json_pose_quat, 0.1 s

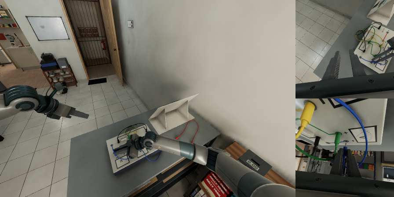R 511 157 93, 11 83 -55, -99 13 -1, 11. L 597 303 348, 50 -27 -82, -48 -88 0, 28. Base. Camera 142 -7 766, 81 -8 -59, -10 -99 0
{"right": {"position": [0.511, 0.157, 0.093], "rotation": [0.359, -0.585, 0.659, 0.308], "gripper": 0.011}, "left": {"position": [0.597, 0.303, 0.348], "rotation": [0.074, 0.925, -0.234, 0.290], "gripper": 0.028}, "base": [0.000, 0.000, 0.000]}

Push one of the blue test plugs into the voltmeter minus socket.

{"right": {"position": [0.511, 0.158, 0.095], "rotation": [0.363, -0.574, 0.669, 0.302], "gripper": 0.000}, "left": {"rotation": [0.075, 0.925, -0.234, 0.290]}}
